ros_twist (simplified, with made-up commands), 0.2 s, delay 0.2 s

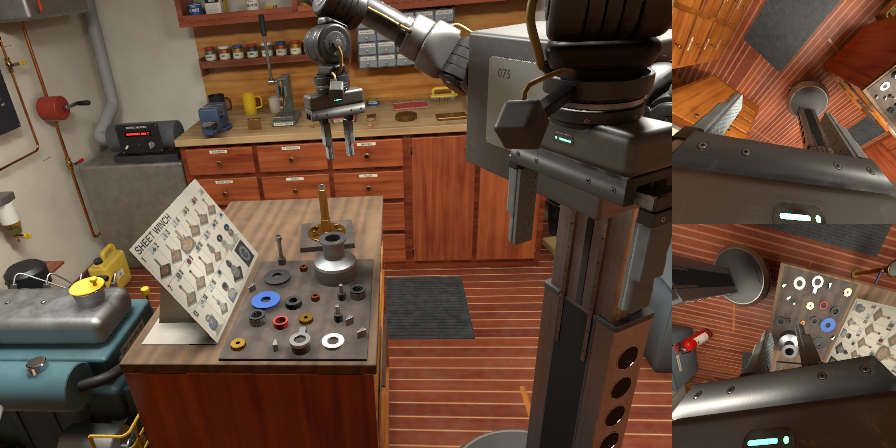R 404 -227 442, 0 9 -100, 100 -5 0, 32. L 467 428 543, 0 0 -100, 0 -100 0, 110. Base. Camera 772 694 771, -31 -84 -44, -92 39 -9

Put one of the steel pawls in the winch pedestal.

right_twist: {linear: {x: 0.067, y: -0.155, z: -0.171}, angular: {x: 0.04, y: -0.05, z: -1.15}}
right_gripper: {position: 0.032}
left_twist: {linear: {x: 0.000, y: 0.000, z: 0.000}, angular: {x: 0.00, y: 0.00, z: 0.00}}
left_gripper: {position: 0.110}
cmd_vel: {linear: {x: 0.000, y: 0.000}, angular: {z: 0.00}}
